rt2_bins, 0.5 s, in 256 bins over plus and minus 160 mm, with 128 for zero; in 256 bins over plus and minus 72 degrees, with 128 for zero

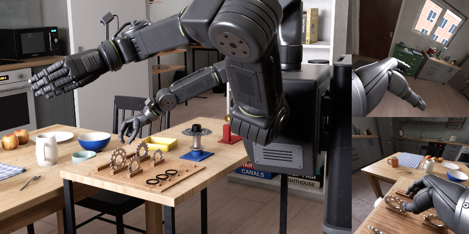R 654 -218 103, 11 57 -81, 98 -17 1, 19, tips 13 24 104, 20 55 105, 5 55 105, -8 34 55, -18 33 50. L 450 406 424, 89 4 -45, 4 -100 0, 81, tips 13 10 103, 18 -89 104, 3 -89 105, -11 -90 102, -24 -88 86. Base. Camera -186 1182 567, 41 -88 -23, -91 -41 -3

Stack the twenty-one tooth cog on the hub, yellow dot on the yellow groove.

0 130 140 111 128 128 128 194 128 128 128 128 128 128 128 128 128 128 128 128 128 128 128 128 128 128 128 128 128 0 128 128 128 128 128 128 128 128 128 128 128 128 128 128 128 128 128 128
